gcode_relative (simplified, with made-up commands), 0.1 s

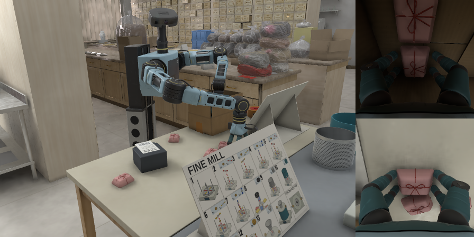R 530 -313 815, -1 0 -100, -32 -95 0, 68, tips 19 -41 131, 19 43 131, -19 43 131, -19 -42 131. L 368 56 826, -5 9 -100, -53 -85 -5, 65, tips 19 41 131, 19 -41 131, -19 -40 131, -19 40 131. Base. Camera 639 -1563 1396, -29 90 -33, 95 30 -3

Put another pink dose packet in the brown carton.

T1 G91 G1 X0.1 Y0.1 Z0.4 A0.0 B0.0 C0.0 S53.1
T2 G91 G1 X0.0 Y-0.1 Z13.6 A0.0 B0.0 C0.0 S65.5
